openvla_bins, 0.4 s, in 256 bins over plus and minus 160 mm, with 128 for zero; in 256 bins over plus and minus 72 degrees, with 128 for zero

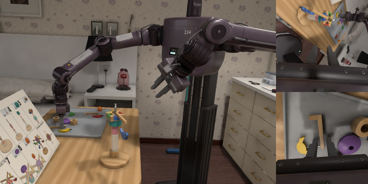R -417 182 1208, -4 97 25, -30 -25 92, 23. L 68 -4 792, -51 54 67, -46 -83 31, 26. Base. Camera 520, 4 -97 -25

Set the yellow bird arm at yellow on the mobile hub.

128 129 128 128 128 128 0 128 128 128 128 128 128 60 128 128 128
